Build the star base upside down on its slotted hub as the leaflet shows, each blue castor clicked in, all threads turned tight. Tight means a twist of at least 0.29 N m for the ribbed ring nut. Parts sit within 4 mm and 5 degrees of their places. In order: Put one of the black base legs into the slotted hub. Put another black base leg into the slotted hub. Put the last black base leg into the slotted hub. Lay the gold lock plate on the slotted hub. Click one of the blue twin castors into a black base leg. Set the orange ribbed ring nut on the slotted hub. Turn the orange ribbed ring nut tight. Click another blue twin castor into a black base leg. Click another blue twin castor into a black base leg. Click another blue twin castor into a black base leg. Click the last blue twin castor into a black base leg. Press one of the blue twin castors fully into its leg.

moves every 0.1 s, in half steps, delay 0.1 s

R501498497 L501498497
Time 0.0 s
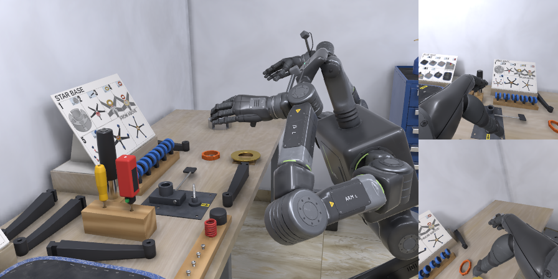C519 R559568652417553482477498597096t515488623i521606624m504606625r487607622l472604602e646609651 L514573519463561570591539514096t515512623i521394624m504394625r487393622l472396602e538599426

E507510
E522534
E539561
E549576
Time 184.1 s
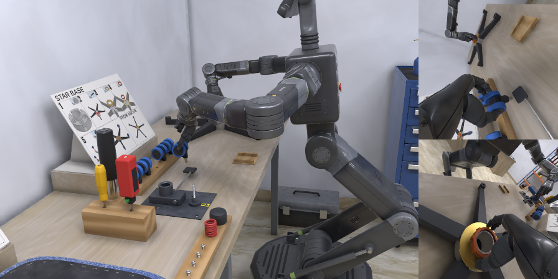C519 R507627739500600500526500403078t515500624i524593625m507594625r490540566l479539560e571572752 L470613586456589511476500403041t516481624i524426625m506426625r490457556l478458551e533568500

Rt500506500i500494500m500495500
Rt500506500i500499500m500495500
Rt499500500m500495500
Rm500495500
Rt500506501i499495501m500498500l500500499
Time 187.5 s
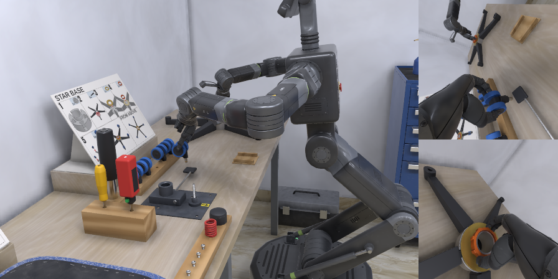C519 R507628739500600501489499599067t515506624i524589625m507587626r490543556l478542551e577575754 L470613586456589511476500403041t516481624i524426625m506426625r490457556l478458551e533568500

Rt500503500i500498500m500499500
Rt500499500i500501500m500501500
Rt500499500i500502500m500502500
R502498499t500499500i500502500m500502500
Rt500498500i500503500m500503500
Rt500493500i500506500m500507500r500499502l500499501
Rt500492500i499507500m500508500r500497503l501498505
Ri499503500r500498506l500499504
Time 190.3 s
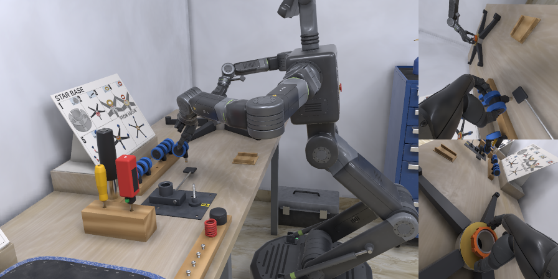C519 R507628739500600501446500416087t515496624i524597625m506597626r490540566l479539560e593569759 L470613586456589510476500403041t516481624i524426625m506426625r490457556l478458551e533568500

R502498499500410500500
R502498499501430497500
R503498501502460499500
R503498501502484499500
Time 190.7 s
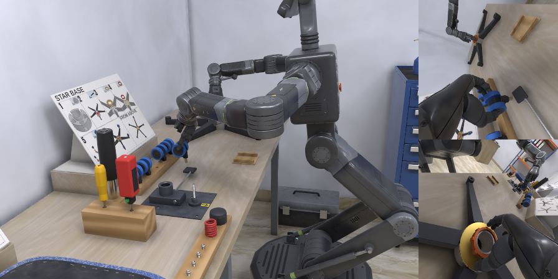C519 R507628739499600499507499400087t515496624i524597625m506598626r490540566l479539560e576571755 L470613586456589510476500403041t516481624i524426625m506426625r490457556l478458551e533568500

hold
hold
Rt500504500i500497500m500498500
Rt500506500i500495500m500496500
Ri500495500m500496500
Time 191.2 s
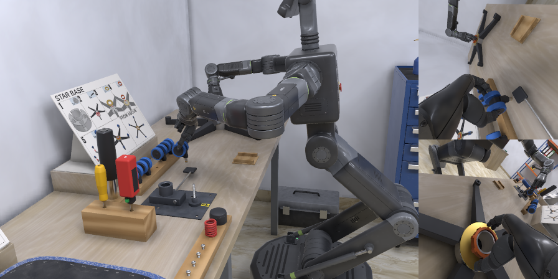C519 R507628739500600500514500401085t515497624i524597625m506597626r490540566l479539560e574571754 L470613586456589511476500403041t516481624i524426625m506426625r490457556l478458551e533568500

Rt499506500i500495500m500495500
Rt499506500i500495500m500495500
Rt500506500i501500500m500495500
Rt500501500i500501500m500495500
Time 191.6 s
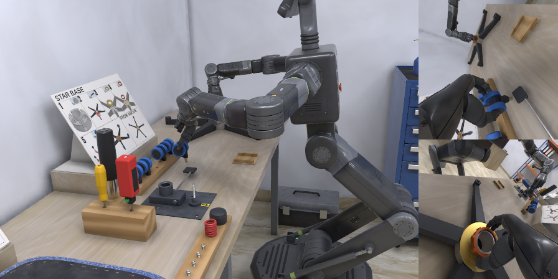C519 R507628739500600500514500401073t515503624i524592625m506591626r490540566l479539560e574571754 L470613586456589511476500403041t516481624i524426625m506426625r490457556l478458551e533568500

Rm500495500
Rt500505500i500497500m500498499
Rt500514500i500493500m500495499r500500498l500501498
Rt501522499i499489501m500492499r500500497l501500497
Rt500522499i499489501m500490499l501500497
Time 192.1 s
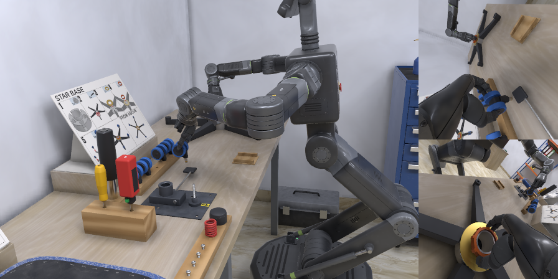C519 R507628739500600500514500401068t516506624i524591625m506588625r490540565l479539559e574571754 L470613586456589511476500403041t516481624i524426625m506426625r490457556l478458551e533568500

R502496499500504500500t500522498i499488500m500489498r500500497l501501497
R502498499500526500500m500489499r500500497l501500497
R502498499501552502500i499488500l500500498e549494520
R502498499501578502500r500500497l500500498
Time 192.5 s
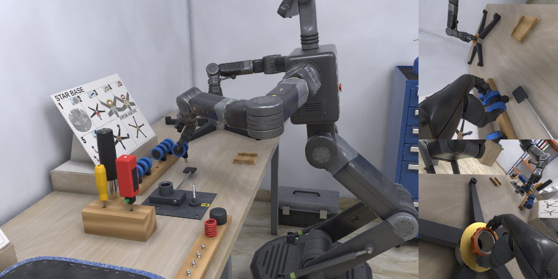C519 R507628739500600500501500400067t515507624i524591625m507588625r490540561l479539555e576571754 L470613586456589511476500403041t516481624i524426625m506426625r490457556l478458551e533568500

R500498500500596500500
R501498502500606500500r500501497l500501498
R501498502499604503500e585478517 Lt505462487i498521494
R500498500499594503500
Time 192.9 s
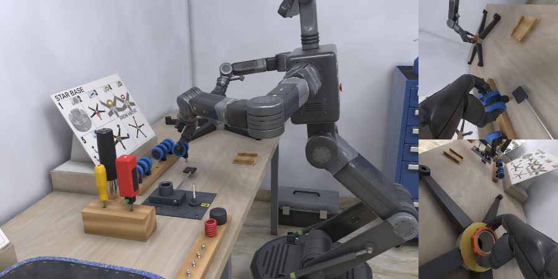C519 R507628739501600501437501422067t515507624i525591625m507588625r491541558l479540553e593570759 L471613586456589511476500403041t516481624i524426625m506426625r490457556l478458551e533568500

R500498500501584502500r499501499l500501499
R500498500500578500500
R500498500500574500500
R500498500500572500500r500501499l500501499
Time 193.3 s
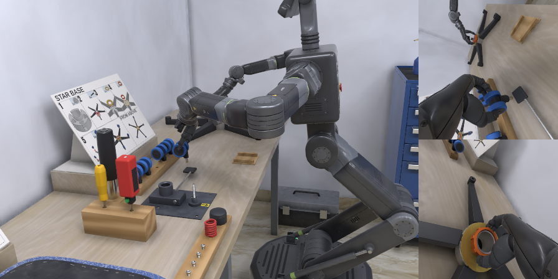C519 R507628739501600500404501472067t515507624i524590625m507588625r490542557l478541552e604566760 L470613586456589511476500403041t517482624i524426625m506426625r490457556l478458551e533568500

R500498500500574500500
R501498502500580500500
R501498502501584502500
R501498502501592502500
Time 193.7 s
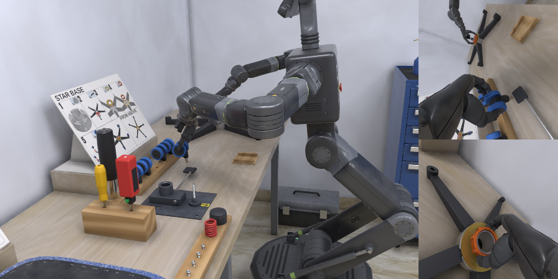C519 R507628739500600500404500526067t515507624i524591625m507588625r490543556l478542551e604566760 L470613586456589511476500403041t517482624i524426625m506426625r490457556l478458551e533568500

R499498503500602500500
R499498503500608500500e410518483
R499498503500608500500
R501498502502596499500 Lt502462487
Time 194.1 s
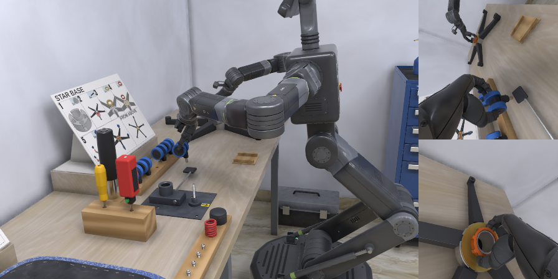C519 R507628739500600500446500584067t515507624i524590625m507587625r490543556l478542551e591570759 L470613586456589511476500403041t517482624i524426625m506426625r490457556l478458551e533568500

R501498502502578499500
R503498501502548499500t502522498
R503498501500522500500
hold
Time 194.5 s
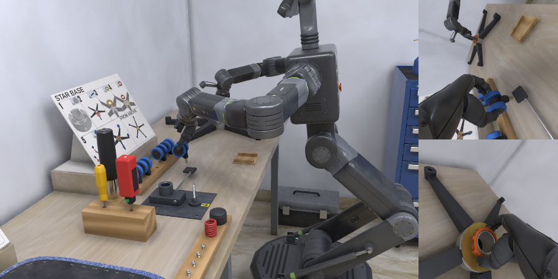C519 R506628739499600501491499600067t515507624i524590625m507587625r490543556l478542551e577574754 L470613586456589511476500403041t516482624i524426625m506426625r490457556l478458551e533567500

hold
Rt502520499i498491500m499491499
Rt501509500i499496500m500496500
Rt500499500i501500500m501500500
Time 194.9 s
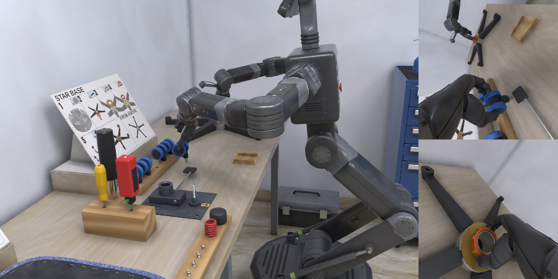C519 R507628739500600500492500600067t515506624i524590625m506587625r490543556l478542551e577574754 L470613586456589511476500403041t516482624i524426625m506426625r490457556l478458551e533567500

Ri501501500m501501500
Rt500499500i500502500m500502500
Rt499499500i500502500m500503500
Rt499497500i500504500m500504500
Rt499491500i500507500m500508500r500500503l501498502
Ri499505500r500499504l500499503
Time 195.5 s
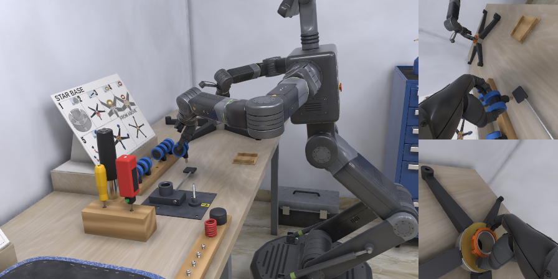C519 R507628739500600500492499600076t515502624i525594625m507592626r490543556l478542551e576574754 L470613586456589511476500403041t516482624i524426625m506426625r490457556l478458551e533567500

Rt500495500i499502500r500498507l501498506
R503498501500498500500r500499504l500499503
R503498501500482500500t500501500i500499500r500500504l501498503
R503498501500456500500r500500502l501499503e532484515
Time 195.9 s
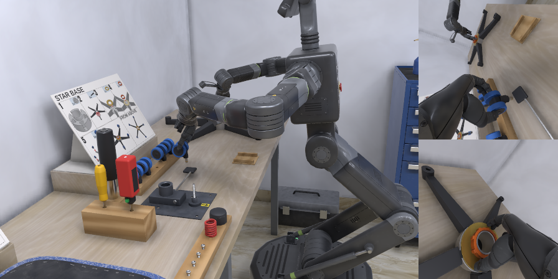C519 R507628739500600500490500599087t515495624i524598625m507597626r490541562l478540556e577574754 L470613586456589511476500403041t516482624i524426625m506426625r490457556l478458551e533567500

R501498502500430500500r500500502
R503498501500410500500r500500502l500500502
R503498501500400500500
R503498501500396500500r500499501
